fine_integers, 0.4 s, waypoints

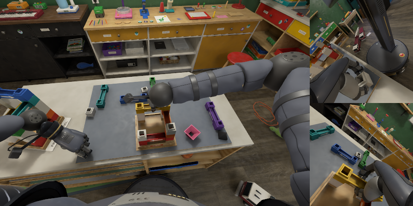R 465 38 131, -1 2 -100, 98 17 0, 22, tips 15 26 124, 24 62 125, 7 63 125, -10 43 56, -22 41 51. L 265 334 36, 0 0 -100, 26 97 0, 30, tips 15 -23 124, 24 -68 125, 6 -68 126, -10 -41 62, -21 -39 56. Base. Head 4 53. Camera 123 5 608, 60 4 -80, 7 -100 0
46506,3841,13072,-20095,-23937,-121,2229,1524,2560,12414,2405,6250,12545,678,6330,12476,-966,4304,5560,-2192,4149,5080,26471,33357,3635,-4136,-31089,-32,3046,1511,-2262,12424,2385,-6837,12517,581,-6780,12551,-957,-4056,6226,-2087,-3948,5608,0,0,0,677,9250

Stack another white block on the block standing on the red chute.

46506,3841,12872,-20125,-23965,32,2358,1517,2378,12423,2385,6416,12552,659,6493,12490,-979,4240,5572,-2160,4150,5079,26539,32359,7635,-4157,-31170,41,1576,1735,-4733,11723,2263,-5714,12237,537,-5520,12048,-953,-4101,5806,-2093,-4050,5381,2,0,2,648,9247
